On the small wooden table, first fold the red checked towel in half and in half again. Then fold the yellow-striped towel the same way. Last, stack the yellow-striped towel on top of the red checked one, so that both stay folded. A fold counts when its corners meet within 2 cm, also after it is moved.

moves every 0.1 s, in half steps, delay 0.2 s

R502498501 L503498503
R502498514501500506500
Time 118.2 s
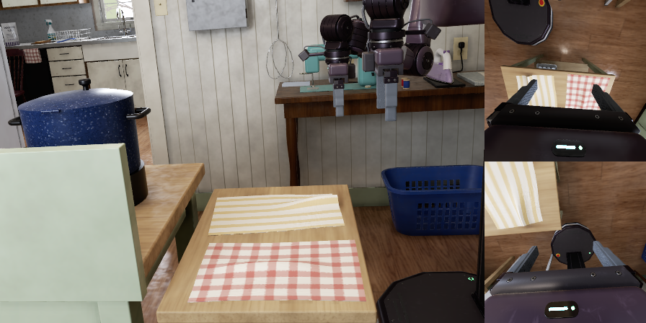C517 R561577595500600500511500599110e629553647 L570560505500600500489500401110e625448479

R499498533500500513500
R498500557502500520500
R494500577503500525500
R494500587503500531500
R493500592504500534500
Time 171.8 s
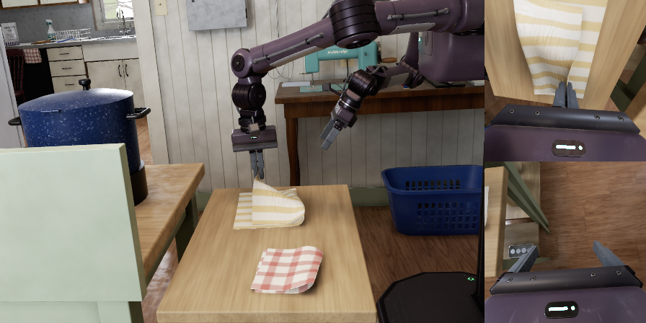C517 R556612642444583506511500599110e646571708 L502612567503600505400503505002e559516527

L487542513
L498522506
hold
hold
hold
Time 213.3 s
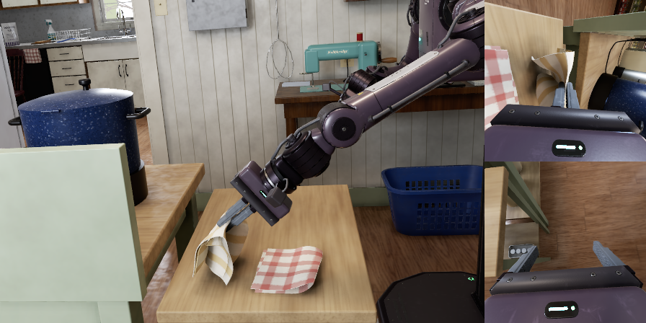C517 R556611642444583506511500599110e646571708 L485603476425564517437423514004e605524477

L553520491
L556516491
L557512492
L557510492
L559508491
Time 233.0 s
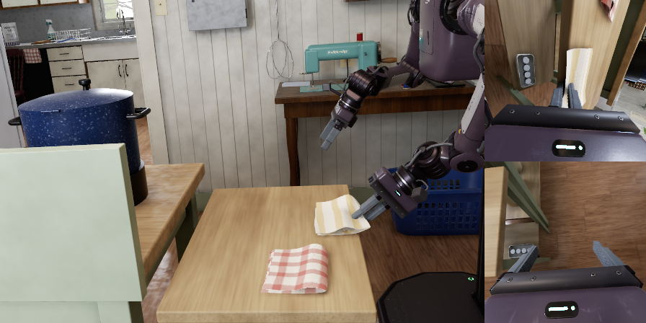C517 R556611642444583506511500599110e646571708 L558628528424564508436424507007e616525474

L490484502
L496490502502500501494
L500490500
hold
hold
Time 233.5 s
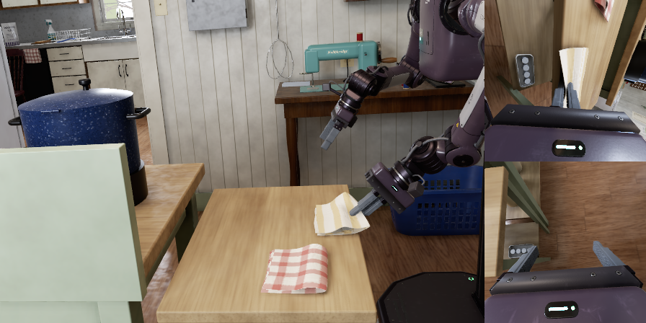C517 R556612642444583506511500599110e646571708 L556625528424565508435424507006e618523473

hold
hold
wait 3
L504500501
hold
hold
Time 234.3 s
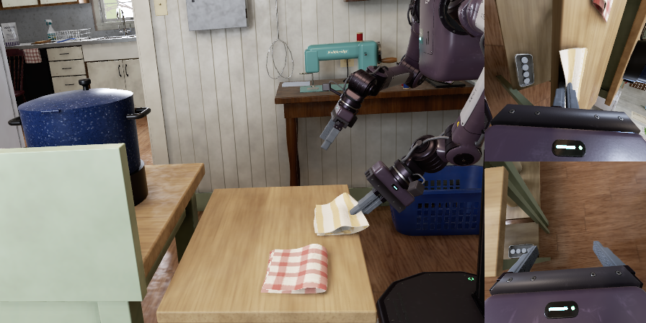C517 R556611642444583506511500599110e646571708 L556624528424565508436424507002e618522473

hold
L499480502
L495460503
L490446502498500496500
L488442503496498489500
L485446506495496483500
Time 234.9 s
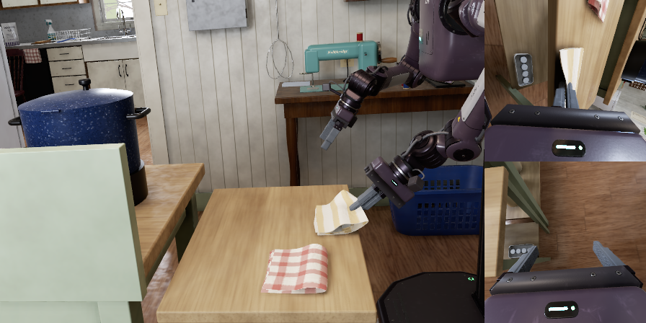C517 R556612642444583506511500599110e646571708 L556621528424565508435424507002e621520472

L485454506495496478500
L485458503493496477500
L487464500490496477500
L487470500490496477500
L485470496489496476500
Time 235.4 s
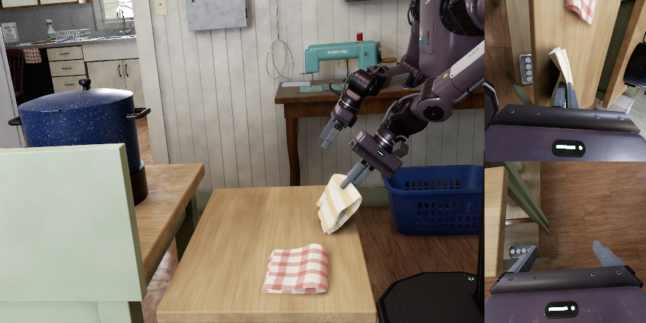C517 R556611642444583506511500599110e646571708 L551607529435576502424435508002e632510471

L481468492486494476500
L476466491486494476500
L469466488486494473500
L458468482483494471500
L453476478486496473500
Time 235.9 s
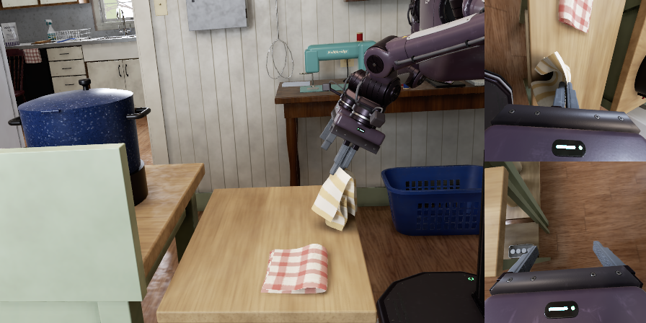C517 R556612642444583506511500599110e646571708 L546598527452587491412453510002e618515473

L450486476489498478500e427488531
Re498500499 L448492472489500481500e436466528
L440490462488500483500e438458535
L436492459488500483500e439464538
L431494458491502485500e441464542
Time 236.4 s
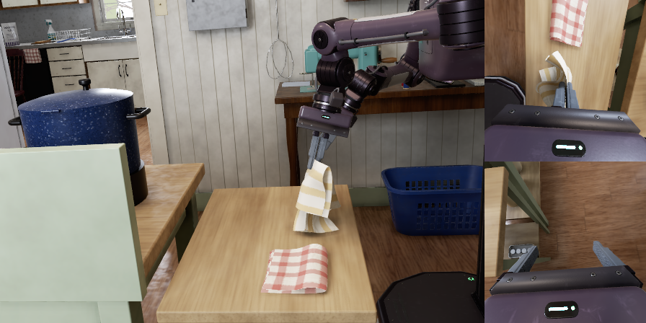C517 R556611642444583506511500599110e645570708 L532592520473594479404475512002e596514480

L431496458493502487500e448460543
L432496453495502491500e453468542
L432498453498502493500
L433502452
L437502454500500497500
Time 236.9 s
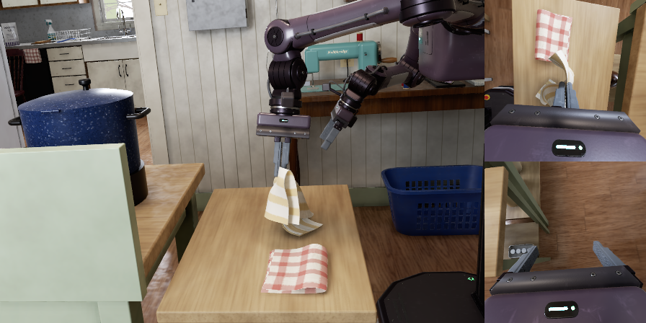C517 R556612642444583506511500599110e645570708 L513591508486595472402490514002e582504491

L444502461498502496500
L455500469
L469500478498500499500
L481498485
L492498494
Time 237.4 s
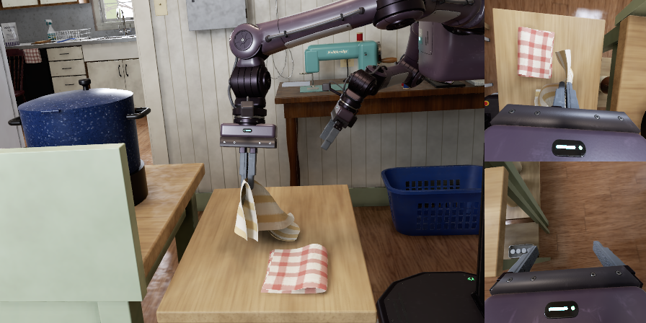C517 R556612642444583506511500599110e645570708 L496592497490595472401494515002e572505500

hold
hold
hold
hold
hold
